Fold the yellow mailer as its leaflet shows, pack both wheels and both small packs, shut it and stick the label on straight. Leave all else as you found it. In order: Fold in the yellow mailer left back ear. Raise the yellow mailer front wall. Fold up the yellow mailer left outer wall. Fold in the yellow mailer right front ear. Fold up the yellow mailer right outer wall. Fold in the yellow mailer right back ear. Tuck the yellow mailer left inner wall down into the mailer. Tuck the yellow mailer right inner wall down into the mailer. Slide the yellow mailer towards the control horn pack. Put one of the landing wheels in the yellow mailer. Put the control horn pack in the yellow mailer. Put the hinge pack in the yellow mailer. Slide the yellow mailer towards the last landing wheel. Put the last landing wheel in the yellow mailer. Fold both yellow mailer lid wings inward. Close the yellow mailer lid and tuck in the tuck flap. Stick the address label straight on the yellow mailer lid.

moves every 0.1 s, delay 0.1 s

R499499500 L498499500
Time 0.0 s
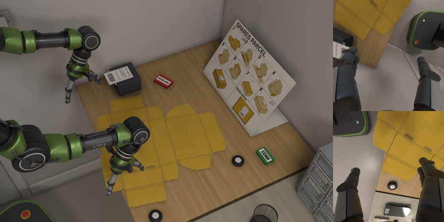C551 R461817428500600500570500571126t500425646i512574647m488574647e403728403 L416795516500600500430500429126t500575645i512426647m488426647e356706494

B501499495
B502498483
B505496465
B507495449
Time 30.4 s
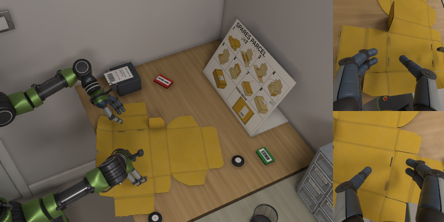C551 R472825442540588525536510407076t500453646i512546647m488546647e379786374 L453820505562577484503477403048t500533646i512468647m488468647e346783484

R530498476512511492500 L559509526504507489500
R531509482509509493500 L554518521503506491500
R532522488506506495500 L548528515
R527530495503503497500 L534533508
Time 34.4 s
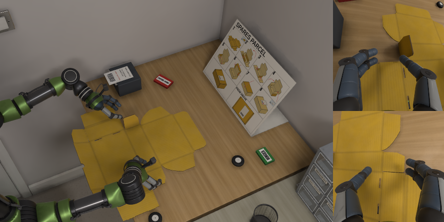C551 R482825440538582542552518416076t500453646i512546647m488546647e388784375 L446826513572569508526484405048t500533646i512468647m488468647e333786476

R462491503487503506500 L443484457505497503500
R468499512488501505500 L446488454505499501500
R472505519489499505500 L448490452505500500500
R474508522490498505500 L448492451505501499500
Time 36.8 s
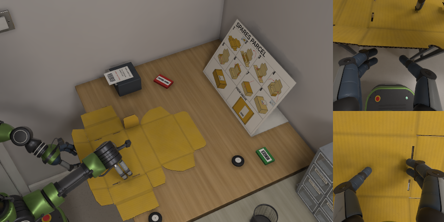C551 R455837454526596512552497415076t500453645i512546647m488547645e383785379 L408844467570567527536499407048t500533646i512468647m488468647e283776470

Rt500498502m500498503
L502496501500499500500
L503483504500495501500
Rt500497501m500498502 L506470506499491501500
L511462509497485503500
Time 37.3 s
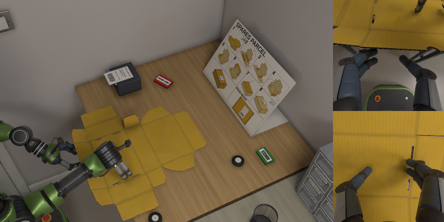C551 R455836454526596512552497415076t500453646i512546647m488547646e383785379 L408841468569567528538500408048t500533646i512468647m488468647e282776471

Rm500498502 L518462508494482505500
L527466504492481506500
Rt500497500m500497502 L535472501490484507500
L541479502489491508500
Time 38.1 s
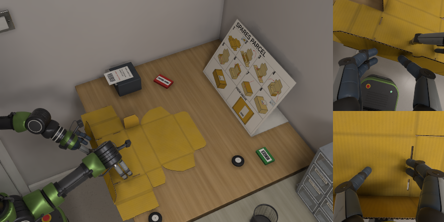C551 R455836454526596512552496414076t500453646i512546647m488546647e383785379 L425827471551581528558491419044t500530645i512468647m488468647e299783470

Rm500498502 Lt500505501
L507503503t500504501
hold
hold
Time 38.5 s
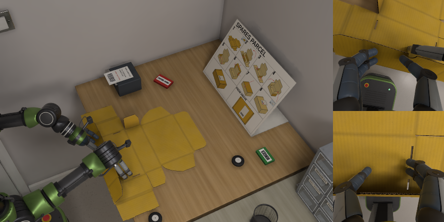C551 R455836454526596511551496414076t500453645i512546647m488546647e383785379 L431827474550584523557488419048t500533645i512468647m488468647e307785468

L483499491505498497500
L465497485511497494500
L449502489514499492500
L447509502512503494500
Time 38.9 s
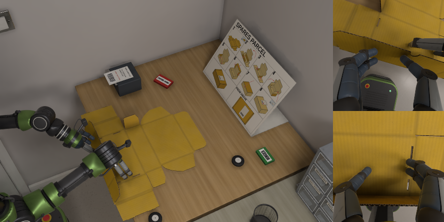C551 R455836454526596511551496414076t500452645i512546647m488546647e383785379 L425827471552580529558491419050t500535646i512468647m488468647e302783469

L457512517504507500500
Rm500499501 L469510526496510507500t500499500
Rt500497501 L480505530489512512500t500498500
L485502531486513514500
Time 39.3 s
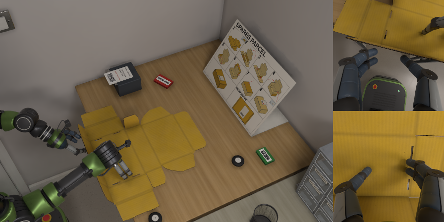C551 R455836454527596511551496414076t500453645i512546647m488546647e383785379 L411830476554579529552495415050t500535646i512468647m488468647e287778467

L487501532485514515500t500498500
L486502534485514515500
L486505537486516511500
L488510540487517506500
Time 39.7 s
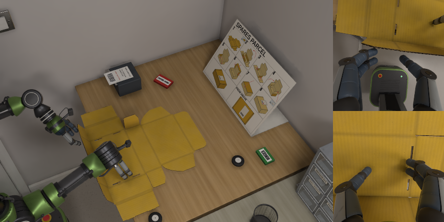C551 R455836454526596512552497414076t500453646i512546647m488546646e383785379 L406830485544589508540488409048t500533646i512468647m488468647e297781456

Rm500499502 L492514540489518498500
L499514538492517492500
L511505533495512491500
L524493527
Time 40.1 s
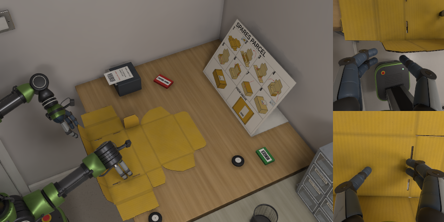C551 R455836454526596512552497414076t500453646i512546646m488546646e383785379 L403834497546588489522477405048t500533646i512468647m488468647e313785458

L536484516
L542481505
L542483490
L539486478
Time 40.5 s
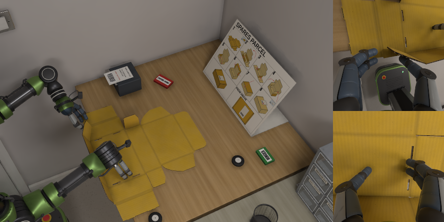C551 R455836454526596512552497414076t500453646i512546647m488547646e383785379 L414830502549586486518475405047t500532646i512468647m488468647e321786466

Rt500496500 L530492467
L522498462t500502500
L512501470
L506502482t500502499
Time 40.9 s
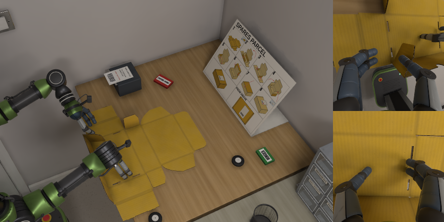C551 R455836454526596512552496414076t500453646i512546647m488546646e383785379 L423827491548586487518475405047t500532646i512468647m488468647e322786468

hold
hold
Lt500501500
hold
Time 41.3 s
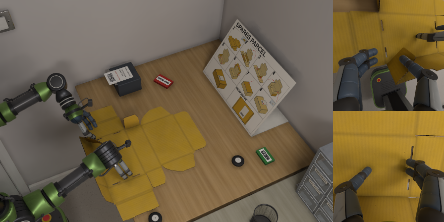C551 R455836454526596512552496414076t500453645i512546647m488546646e383785379 L424827489549586486518475405048t500533645i512468647m488468647e321786467

Lt500501501
hold
L503502501
hold
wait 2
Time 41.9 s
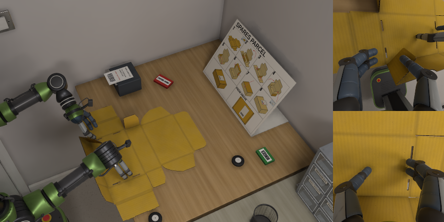C551 R455836454526596512552496414076t500453645i512546647m488546646e383785379 L424827489549586486518475405048t500534646i512468647m488468647e322786467

Lt500499500
hold
Rm500500502
hold
hold
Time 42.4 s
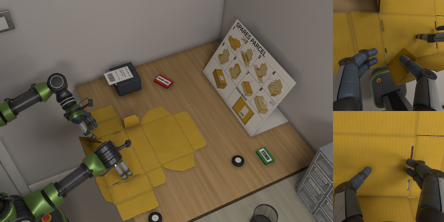C551 R455836454526596512552496414076t500453645i512546647m488546647e383785379 L424827489549586486518475405048t500533646i512468647m488468647e322786468

L494499516503501500500
L487497530507502500500
L483496539514503500500
L483497537519504500500
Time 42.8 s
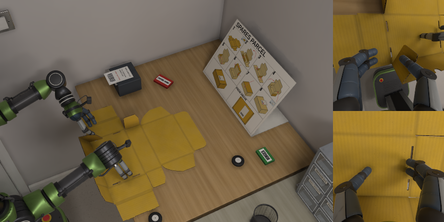C551 R455836454526596512551496414076t500453645i512546647m488546647e383785379 L422827495549587489516479404048t500533646i512468647m488468647e322786468

L484499533523505500500
L485500529524506501500
L485501525525506502500
L484501521524506504500
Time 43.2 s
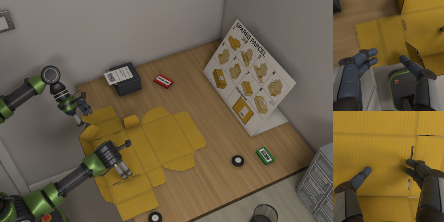C551 R455836454526596512551496414076t500453645i512546647m488546647e383785379 L416826506549587507511502401048t500533646i512468647m488468647e321786466

L484501517524506506500
L483501514524506508500
L483501512523506510500
L483502510523506511500
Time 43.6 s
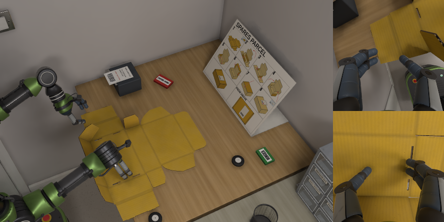C551 R455836454526596512551496414076t500453645i512546647m488546647e383785379 L411826512545585527503529404048t500533646i512468647m488468647e317786464

L483504508522506511500
Rm500500501 L483508507522506511500
L484517506521506511500
L487528506519505510500
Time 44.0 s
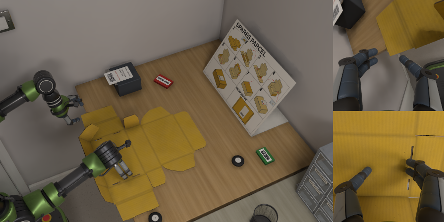C551 R455836454526596512552496414076t500453645i512546647m488546646e383785379 L405828515538581545492551414048t500533646i512468647m488468647e312785462

L498536508514503507500
L511539511
Rm500500502 L526528515503501502500
L533515516
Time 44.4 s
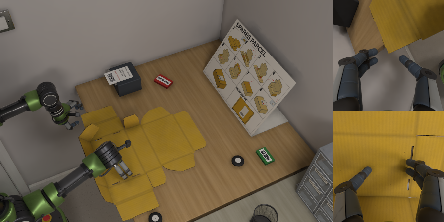C551 R455836454526596512552497414076t500453645i512546647m488546646e383785379 L404838518534576555485562423048t500533646i512468647m488468647e310785462

L528505512
L516501507
hold
Rt500496500 L502500501
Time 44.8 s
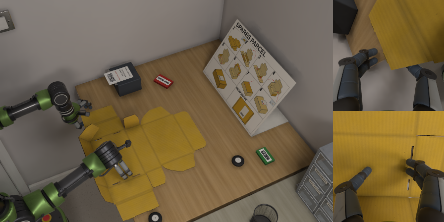C551 R455836454526596512552497414076t500453645i512546647m488546646e383785379 L411840521533576555484562423048t500533646i512468647m488468647e318786466

hold
hold
L502484501
Rt500496501 L503466501
L506451498499499499500
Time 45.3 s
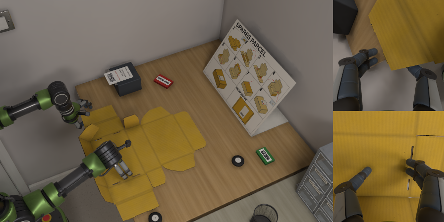C551 R455836454526596512551496414076t500453645i512546647m488546646e383785379 L412840521533577555484562423048t500533646i512468647m488468647e319786467

L509448495496499498500
L511451491489497496500
L511457490482496493500
L509467489476494490500
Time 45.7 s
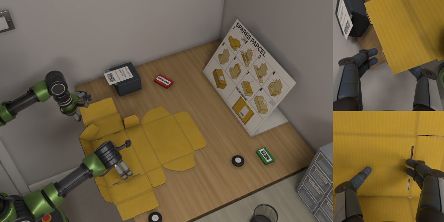C551 R455836454526596512551497414076t500453646i512546647m488546646e383785379 L413824520535578553486560421049t500534646i512468647m488468647e321786468

L507477490473493489500
L505484490472493488500t500498499
Rm500501502 L505488489471493488500
L506490486471493488500
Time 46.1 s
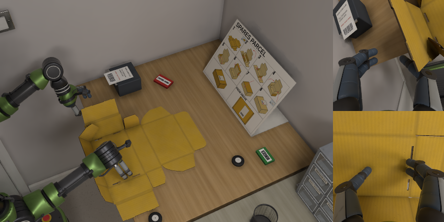C551 R455836454526596512551497414076t500453646i512546646m488546646e383785379 L415815516541585533498537407048t500533645i512468647m488468647e324786469

L507492484471493488500
L508494481472493488500
Rt500495500 L509497479472493488500t500501501
L510499477472493488500
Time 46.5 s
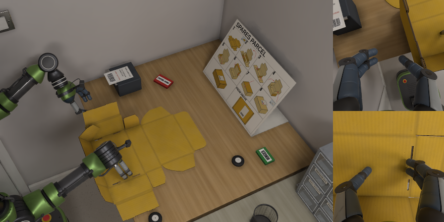C551 R455836454526596512551497414076t500453646i512546647m488546646e383785379 L417812511551586509508506401046t500532645i512468647m488468647e325786469

L511500475472493488500
L513501470476494490500
L515502464481496492500t500501500
L519504458
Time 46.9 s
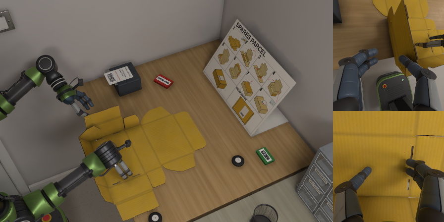C551 R455836454526596512551496414076t500453646i512546647m488546646e383785379 L421812502561578489514475404047t500532646i512468647m488468647e322786467

L521508453
L522514452498499499500t500502500
L521518454
Rm500501502 L515516467
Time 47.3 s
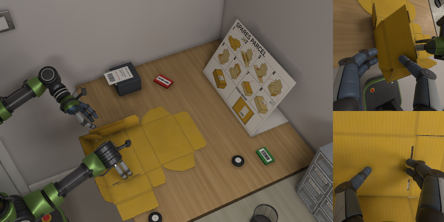C551 R455836454526596512551496414076t500453646i512546647m488546647e383785379 L427813488565574483515466407046t500531645i512468647m488468647e318786465

L506508483500500500500t500504501
L489494501501499502500
L473482512503497505500t500504501
L461474515505496508500
